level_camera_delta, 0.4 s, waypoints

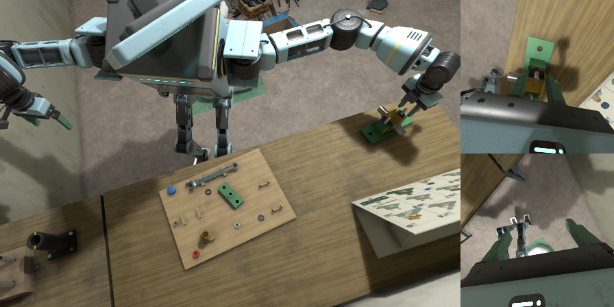R -648 725 461, 0 100 0, -99 0 16, 110. L 572 869 554, 0 100 -1, 43 -1 -90, 36. Base. Camera 973, -7 91 42, 100 8 0

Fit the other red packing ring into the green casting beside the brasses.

R500500500501500500500 L433460459500517500500 B500500500
